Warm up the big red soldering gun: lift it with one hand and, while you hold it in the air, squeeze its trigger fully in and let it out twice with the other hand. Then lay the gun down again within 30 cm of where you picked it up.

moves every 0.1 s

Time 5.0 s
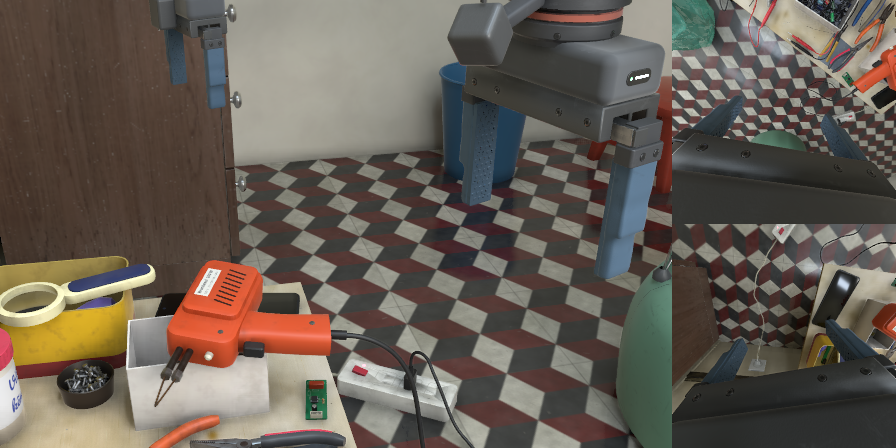C526 R453574493500600500553500415110e521533598 L530559367500600500447500585110e640515308

R501498500500500500480 L501499500500500500460
R501498499500501500500 L500499501500500501460
R502498497500503500500 L499499504499501503466
R504499493499507500500 L497500507499501504500
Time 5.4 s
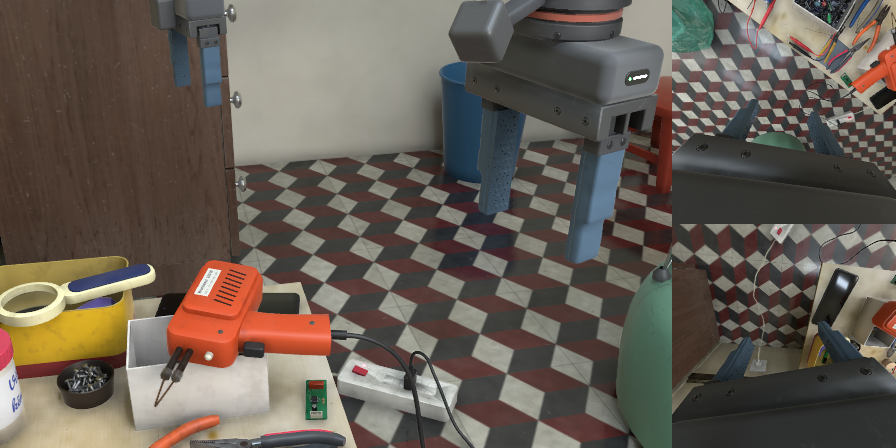C526 R453574492500600500550500413090e521534598 L529559368497600499448499585069e641516308

R506499488498511499500 L496502509499502506500
R507500484498515498500 L495503511498502507500
R507500482498517498500 L495502512498502507500
R508500481498518499500 L494502512498502507500
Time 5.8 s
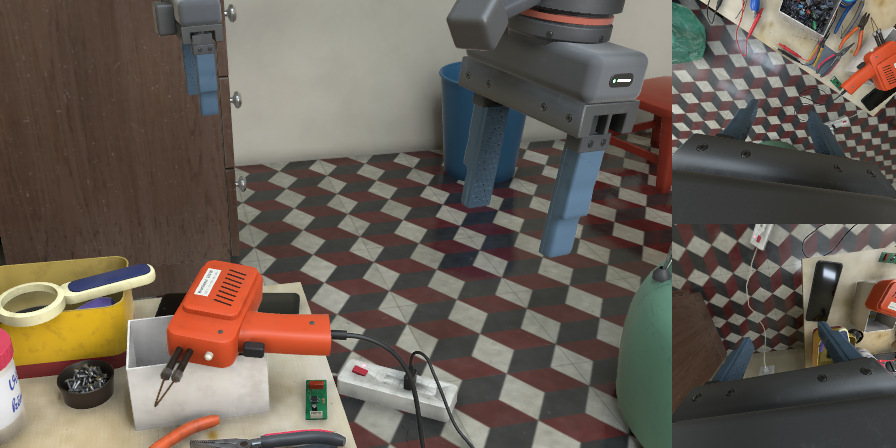C526 R456575485502600496529496404090e521538594 L526560373488599497450497587069e640517309

R508499481498518499500 L495503511498502507500
R508499480497518498500 L495503511498502507500
R508500481497519498500 L494502511498502507500
R508500481498519499500 L494502512498503507500
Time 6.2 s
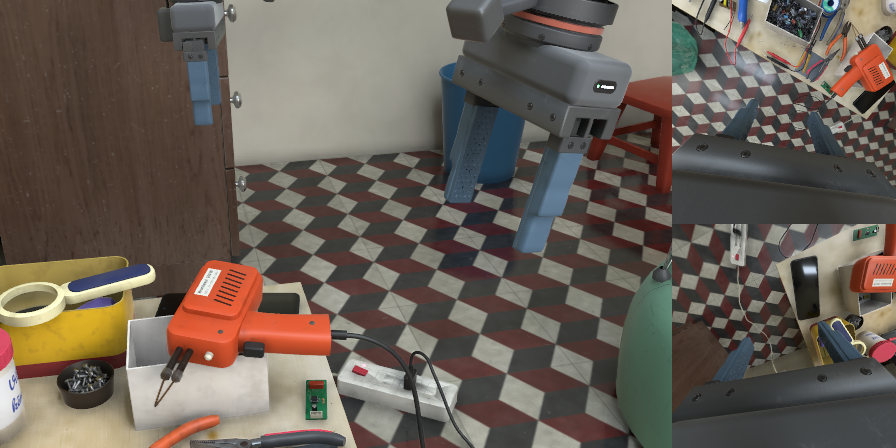C526 R459575477503600492500492400090e521543589 L523562378477597494454495588069e639520310

R508500481498518499500 L495502512498503507500
R508499481497518498500 L495502511498502507500
R508500481497518498500 L495502512498502507500
R508500481498518499500 L495502512498502507500e497505503
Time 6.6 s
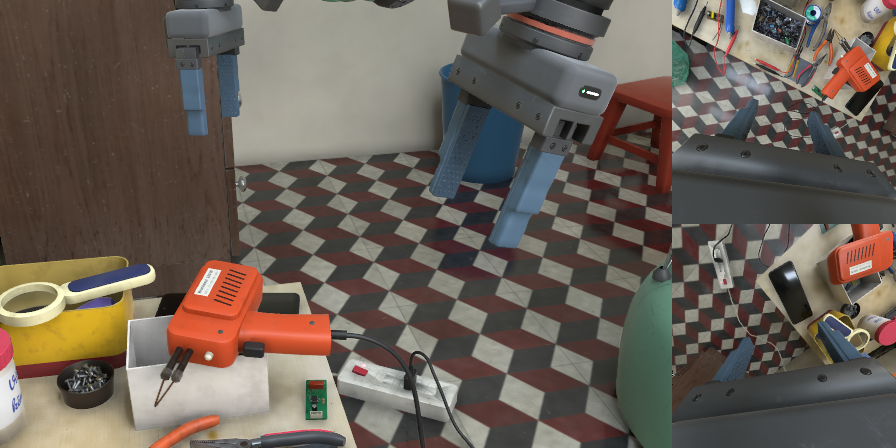C526 R462576470503599488476489404090e521548583 L521563383469595492457493590069e638522311

R508500480498519499500 L494501511499502507500
R508499481497518498500 L495501511498502507500
R508500481497518498500 L495502512498503507500
R507500481498519499500 L495502512498503507500
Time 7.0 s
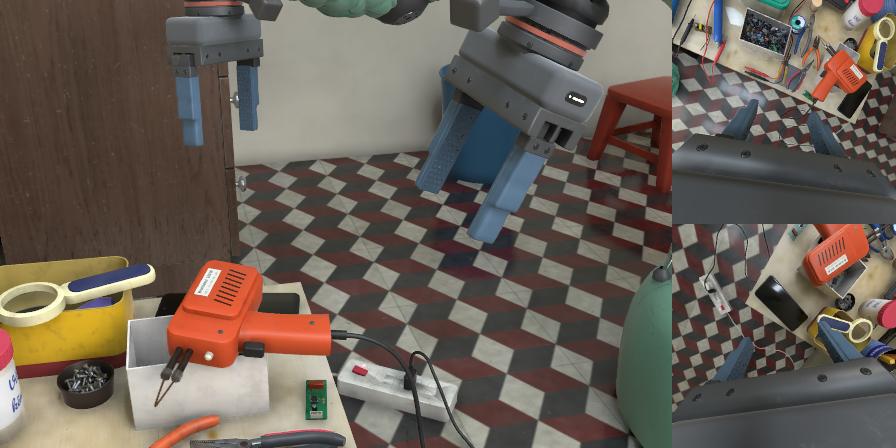C526 R465577460501599483447486416090e522554577 L518565388457590491462491592069e637524312

R507500480498519499500 L495501511498502507500
R507499481497518498500 L496501510499501506500
R508500481497518498500e502512483 L497500508499501505500
R507501481498518499500 L498500505499501503500
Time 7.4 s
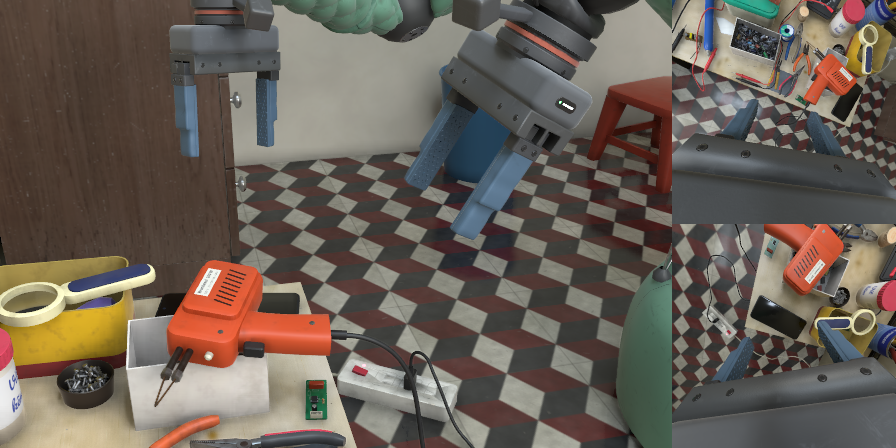C526 R468577452499598479425485435090e524560571 L516566392450586490464490593069e637527314

R507502481498518499500
R506503482497518498500
R506504481497519498500
R505505482498519499500
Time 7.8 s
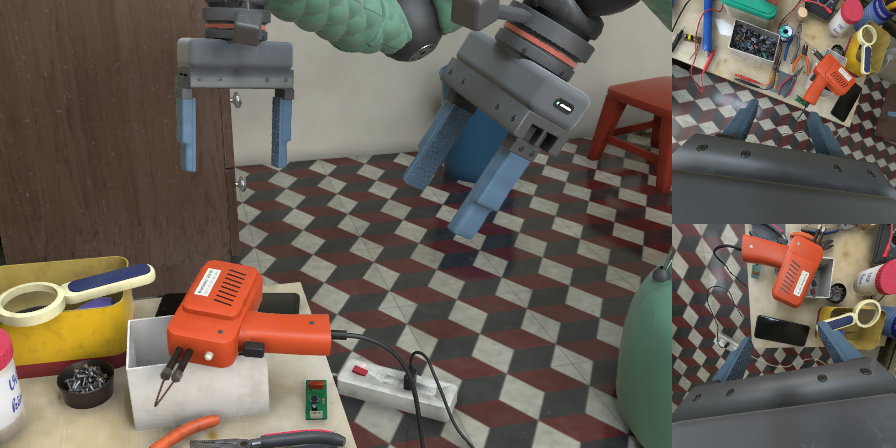C526 R470579444495597476410486460090e526566564 L516566393450586490465490593069e636527314

R506507482498518499500
R504508484498518499500
R503511485497519498500 L501498500
R502513487497519498500
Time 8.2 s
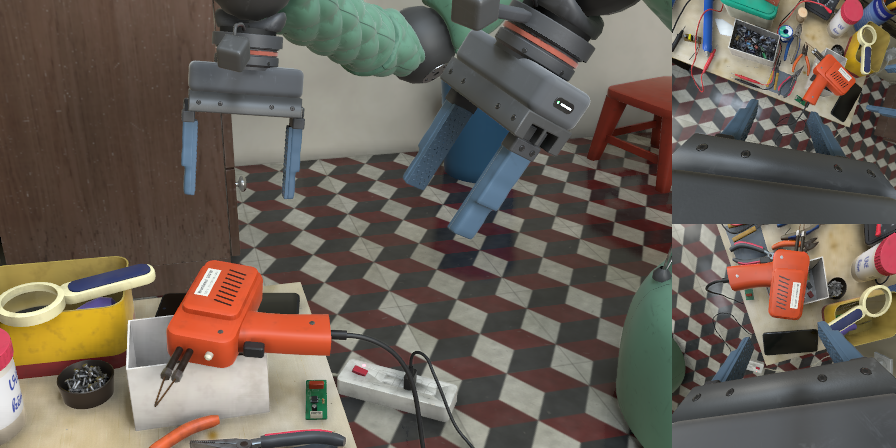C526 R472584437491596475402488487090e530573557 L516566393450586490465490593069e636527314

R500514489498518499500e509513486
R500514491498517499500e509512488
R499513494498515499500e509511490
R499511496498512499500
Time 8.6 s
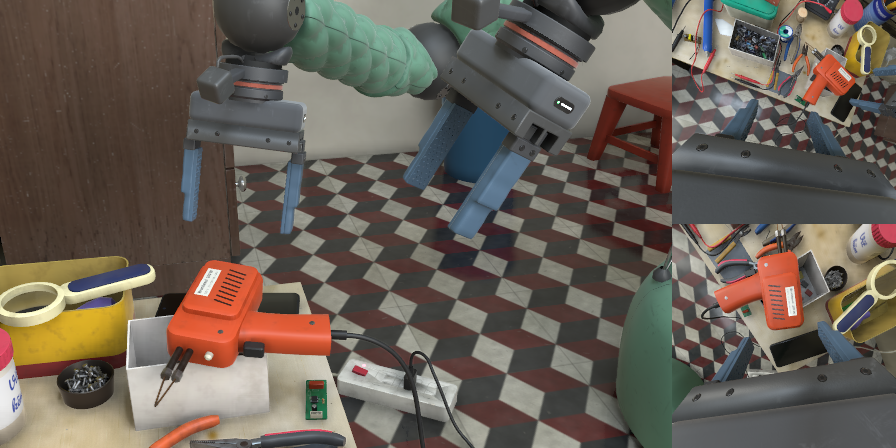C526 R471590434487596475401489509090e534578552 L516566393450586490465490593069e636527314

R499506498499507500500
R500502500500503500500
R500500500500501500500
hold
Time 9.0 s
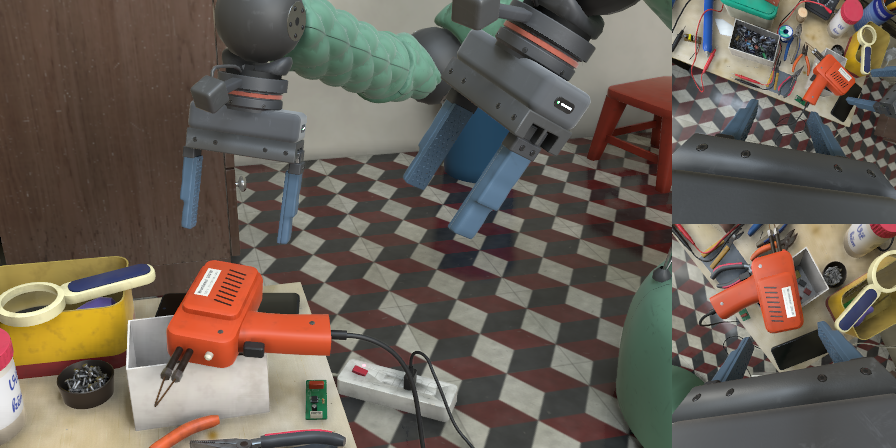C526 R471593433486596475402490516090e536579552 L516566393450586490465490593069e636527314

hold
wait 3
R501496500 L501498500
L502497500
hold
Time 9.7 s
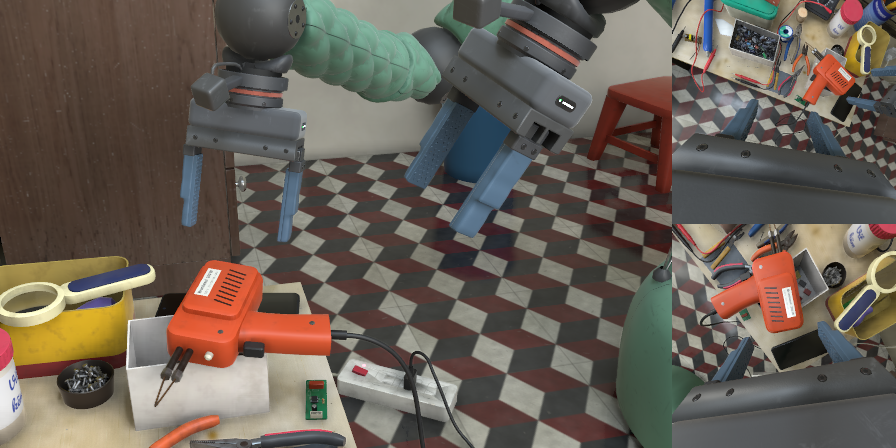C526 R471592433486596475402490516090e536579551 L516565393450586490465490593069e636527314

hold
R501499500 L500499500
R501502499
R500505498
R499512496
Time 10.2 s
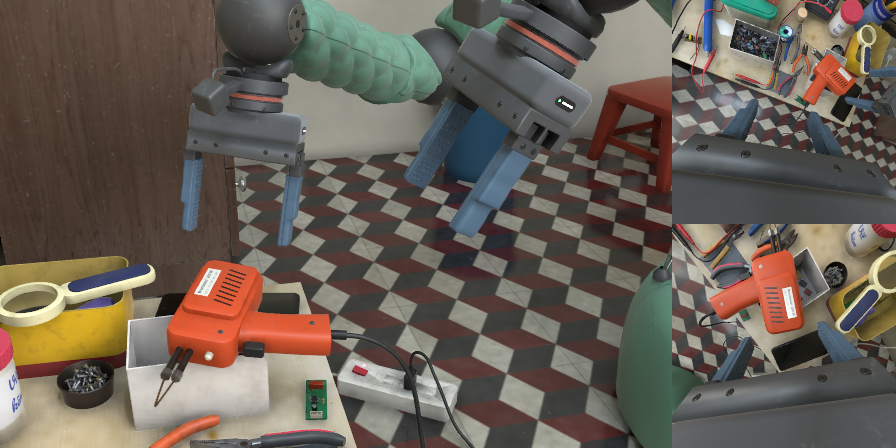C526 R471594433486596475402490516090e536580551 L516566393450586490465490593069e636527314

R498518495500501500500
R497522494
R496523493
R498519494
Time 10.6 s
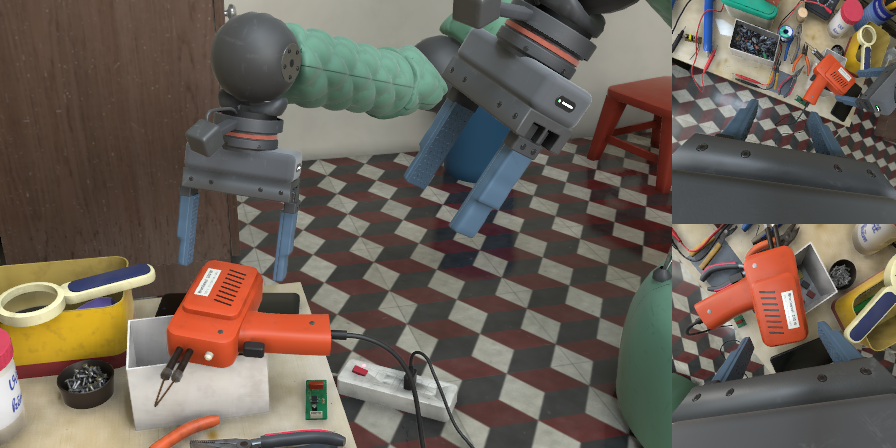C526 R469602430486596475402490517090e538582549 L516566393450586490465490593069e636527314

R499515495e501502495
R499511497
R499506498
R500502499
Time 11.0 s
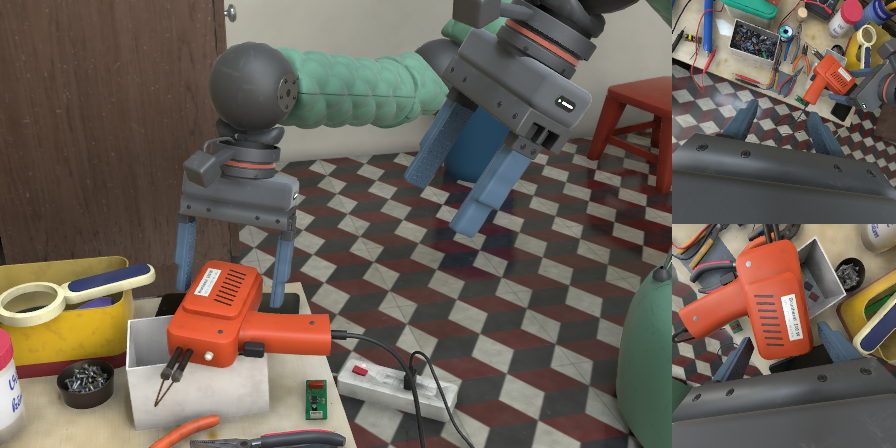C526 R469609428486596475402490517090e539583548 L516566393450586490465490593069e636527314

hold
hold
R501498500500500500460
R501498500500500500460
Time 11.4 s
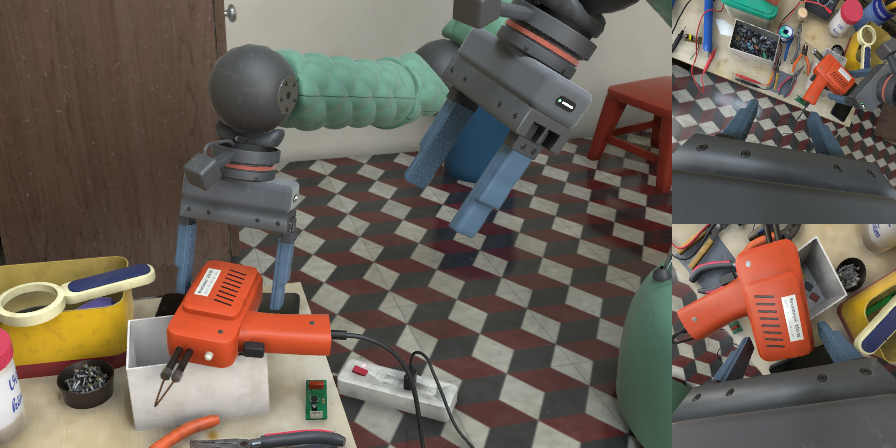C526 R469609428486596475402490517089e539583548 L516566393450586490465490593069e636527314

R500498500500500500460
R500498500500500500460
R501498500500500501490
R501499500500500501490
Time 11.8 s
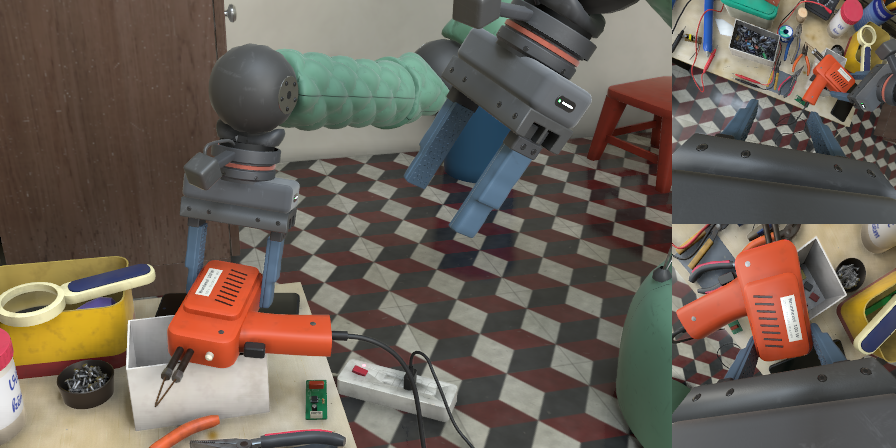C526 R469609428486596475402490517068e539583548 L516566393450586490465490593069e636527314

R500499500500500500490
hold
hold
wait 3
R500495500 L500499503500501502500
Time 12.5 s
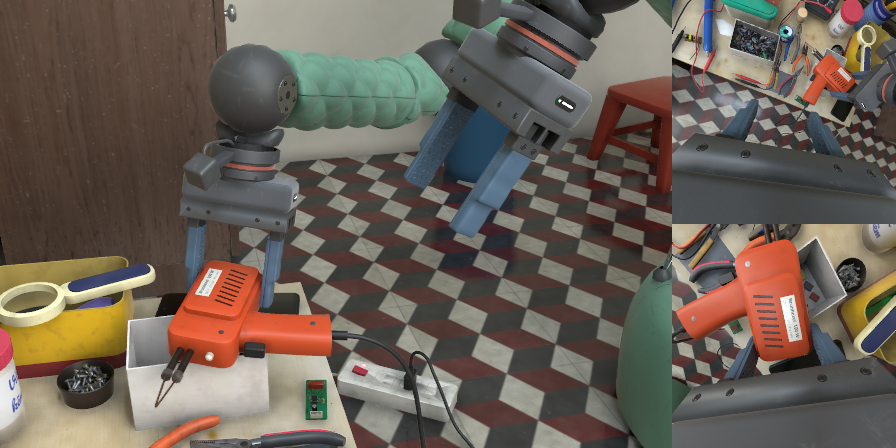C526 R469609428486596475402490517068e539583548 L516566393450586490465490593069e636527314

R501489500 L498500506499501503500
R501479500 L495501511498502506500e496505504
R500469499498498500500 L492502517498503508500e493508507
R501460500498494500500 L490505523497503511500e492514510
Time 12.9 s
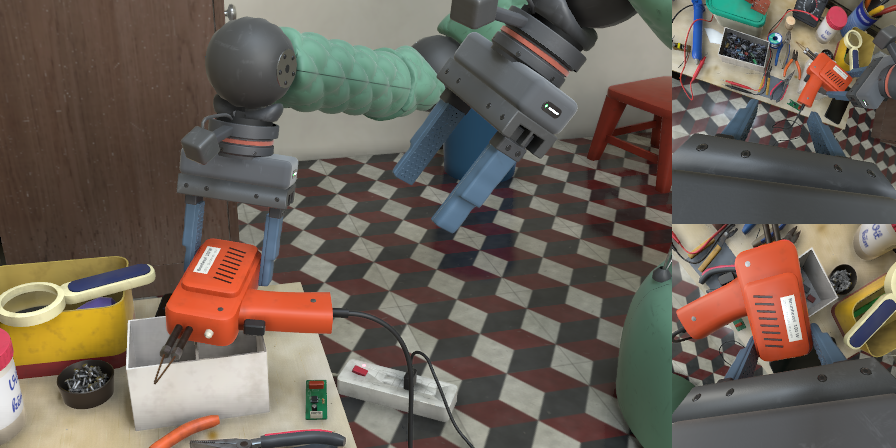C526 R469601428487596475402490514068e537582547 L513567398441580489469490595069e635529315

R502457500499491500500 L487507527496504514500
R501460500499491500500 L484508529496505515500
R501467500499492500500 L481509528496505516500
R501477500499494500500 L479510525496505515500e491522517
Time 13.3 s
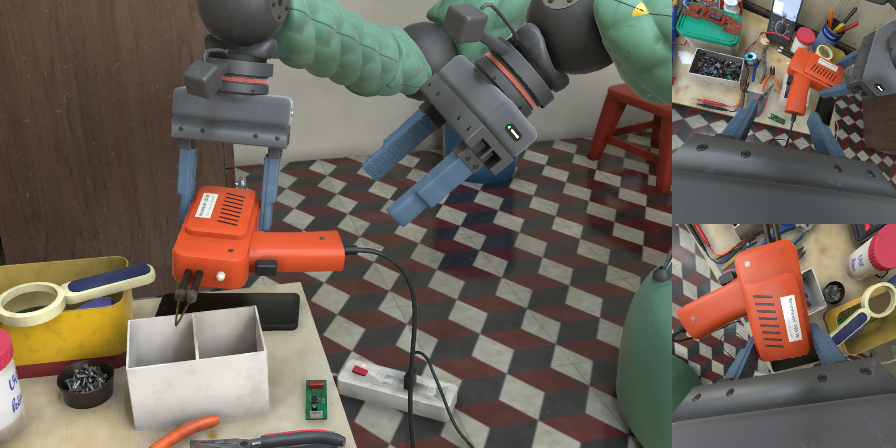C526 R469586428490596474401490501068e532576547 L505571411424564490478490597069e631538322

R501484499 L477511520496505515500e492520516
R501491499499499500500 L478510513497504512500
L480510505498503508500
L485506501499502505500
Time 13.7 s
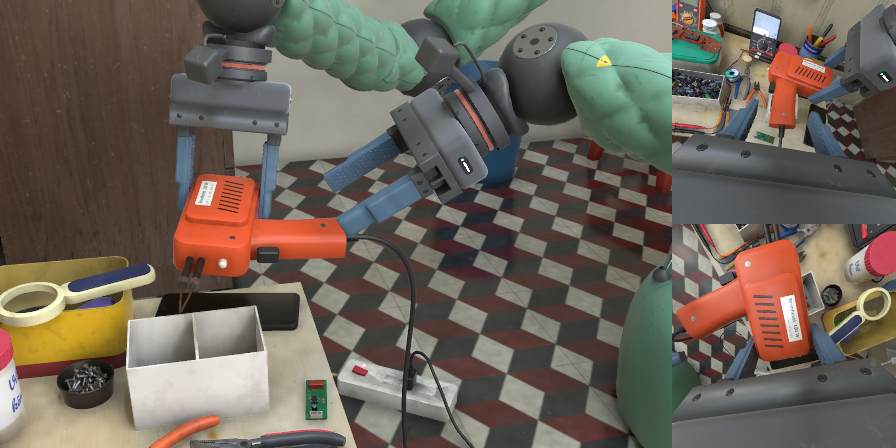C526 R469584428490596474401490500068e530575546 L495576415415552492485491598069e628545327

L491504499
hold
R501496500498500499500
L501498500
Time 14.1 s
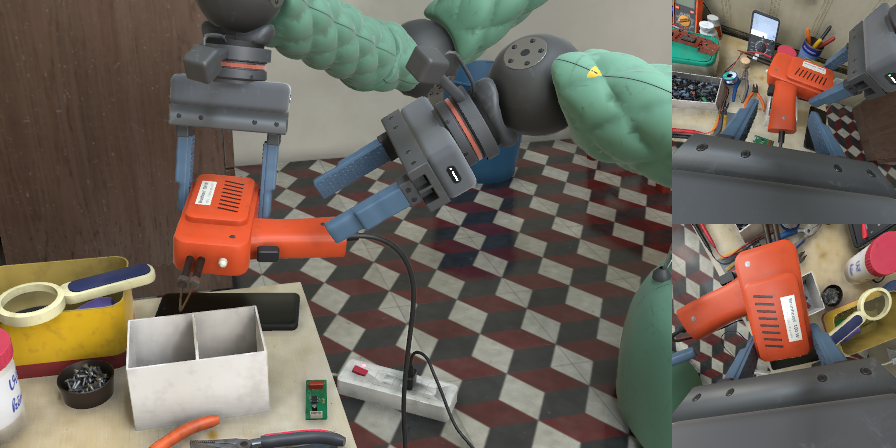C526 R469584428491596473400490500068e530575547 L494577415414551492485491598069e627546328

R501496500499500500500
hold
hold
L497501499
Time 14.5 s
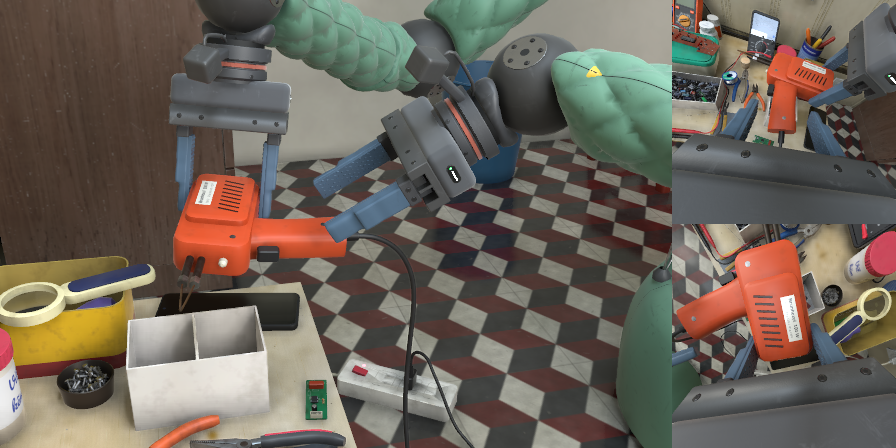C526 R469584428490596473401490500068e530575547 L494577415414551492485491598069e627546329

L492504499
L486508499500500499500e490500506
Re498498499 L482511498e487499508
L481511498
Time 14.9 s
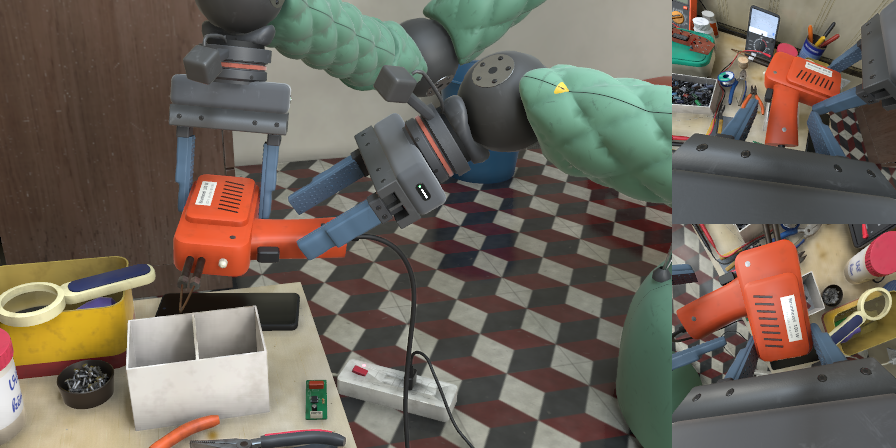C526 R469584428490596473400490500068e530575547 L488581415415552492485491599069e624546331

L483509498
L487506499
R501496500 L491504499
L496501499
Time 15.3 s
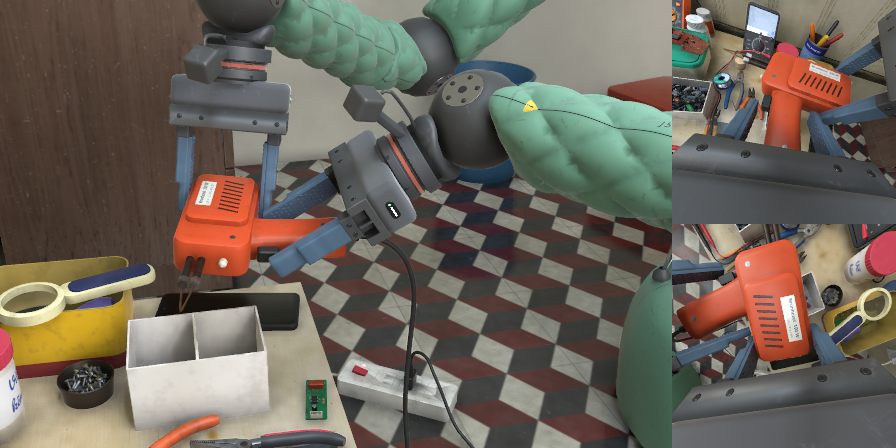C526 R469584428490596473401490500068e530575547 L481586414415552492485491598069e621548334

hold
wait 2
L501498500500500500466
hold
hold
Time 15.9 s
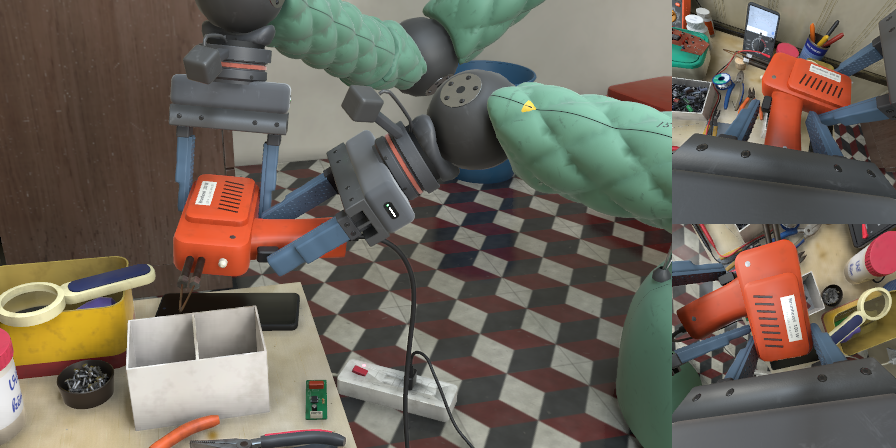C526 R469584428490596473401490500068e530575547 L481585414415552492485491598055e621548334

hold
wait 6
L501499499500500500518
hold
hold
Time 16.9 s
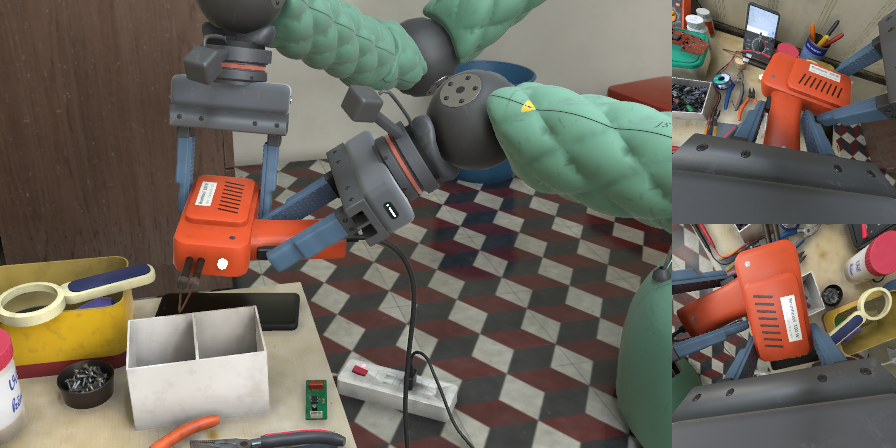C526 R469585428490596473401490500068e530575547 L481586414415552491485492598057e621548334

L501498502
hold
hold
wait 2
L501498500500500500466
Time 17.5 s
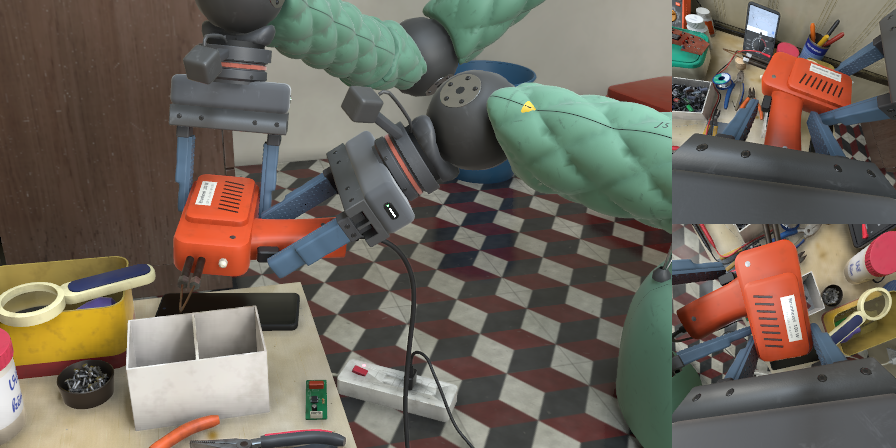C526 R469584428490596473401490500068e530575547 L481586414415552492485491598069e621548334

hold
hold
hold
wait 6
L501498499500501500518
